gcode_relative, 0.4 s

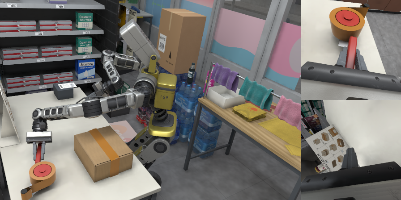R 382 107 171, 80 13 -58, -59 5 -81, 0. L 461 564 71, -27 72 -64, 93 36 0, 22. Base. Camera -79 1512 956, 6 -89 -46, -99 -12 12

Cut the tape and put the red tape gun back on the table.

T2 G91 G1 X0.0 Y-0.4 Z-6.1 A0.6 B0.3 C0.0 S0.1
